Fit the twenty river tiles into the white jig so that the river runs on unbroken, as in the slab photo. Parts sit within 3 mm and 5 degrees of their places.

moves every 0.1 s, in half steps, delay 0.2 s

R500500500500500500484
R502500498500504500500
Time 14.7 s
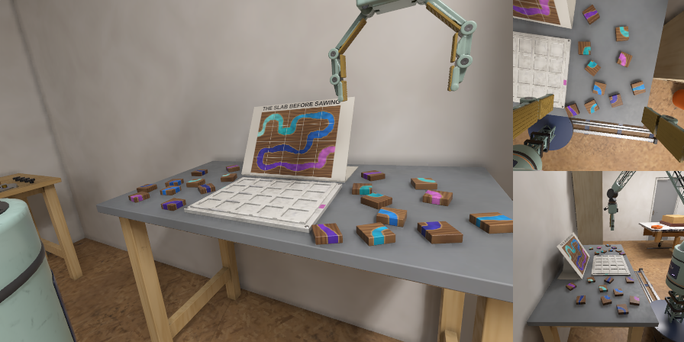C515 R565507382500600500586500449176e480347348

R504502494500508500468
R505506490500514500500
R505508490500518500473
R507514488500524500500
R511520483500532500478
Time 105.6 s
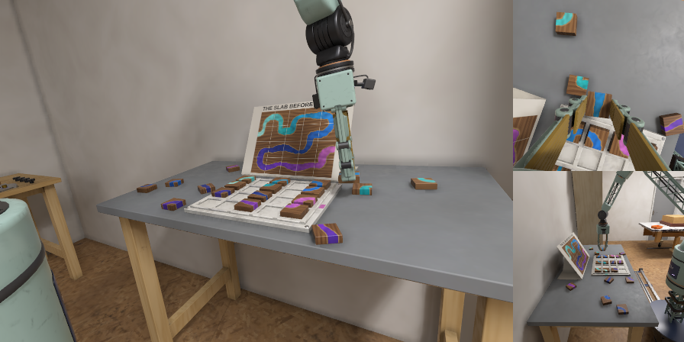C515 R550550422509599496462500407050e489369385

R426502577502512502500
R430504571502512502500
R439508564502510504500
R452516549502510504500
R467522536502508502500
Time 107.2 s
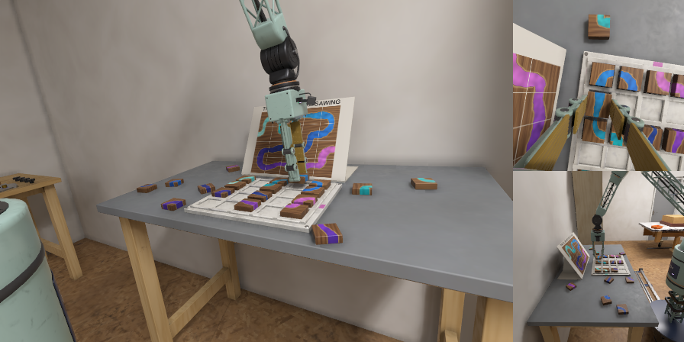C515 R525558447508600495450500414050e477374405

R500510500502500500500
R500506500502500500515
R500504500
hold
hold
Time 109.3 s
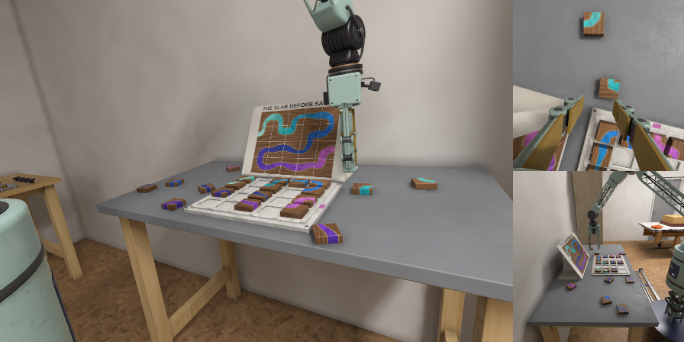C515 R568551436502600498460499408066e499382390

R596500475500494498500
R596502477502494498500
R598508477502494498500
R596516477502494498500
R582522480502494498500
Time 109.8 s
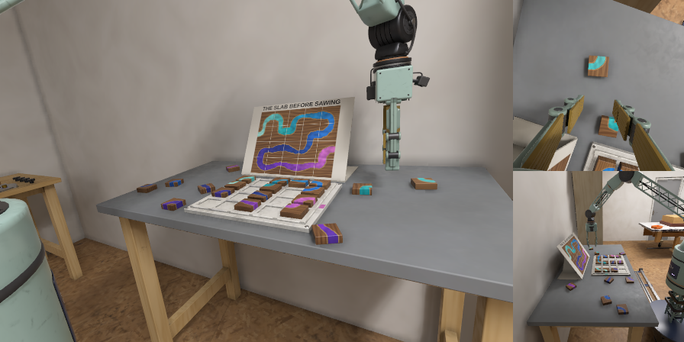C515 R595551430500600499466499406066e514395384

R563522483502494498500
R541518491
R524516496500498496500
R510508499
hold
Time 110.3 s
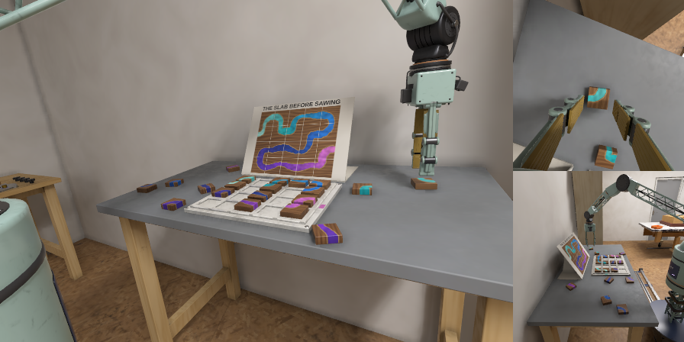C515 R610556427499600500470499405066e524408381

hold
hold
R500522500
R500540500
R500540500
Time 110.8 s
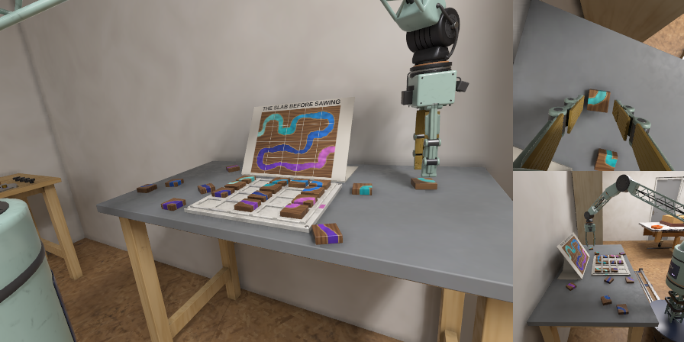C515 R611558427500600500470500405066e524408381

R498520500500500500479
R500508500
R500506500
R500502500
R500500500
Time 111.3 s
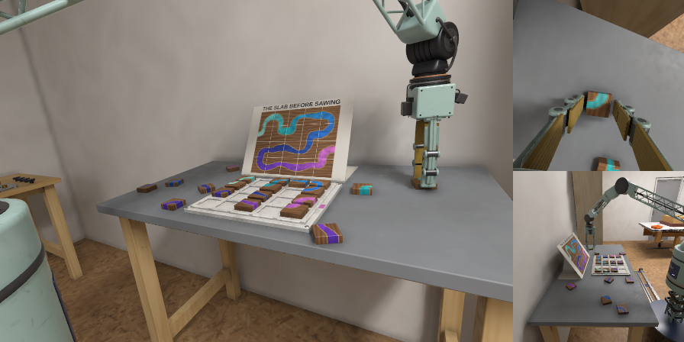C515 R611564427500600500470500405055e525412382

hold
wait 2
R500500500500500500490
hold
hold
R498480500500498500500
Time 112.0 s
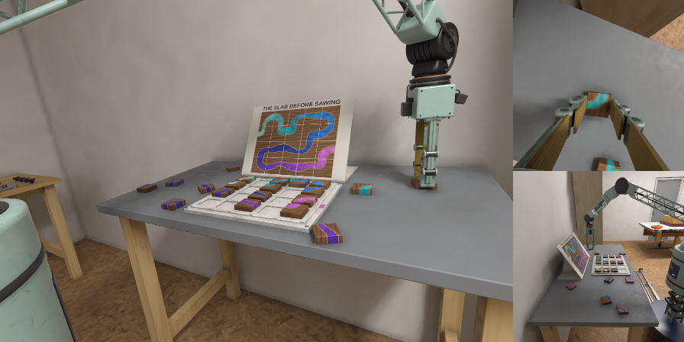C515 R611564427500600500470500405050e525412382

R494462502500496500500
R480448502500484500500
R463452505500468500500
R441460510500450502500
R425472516498438502500
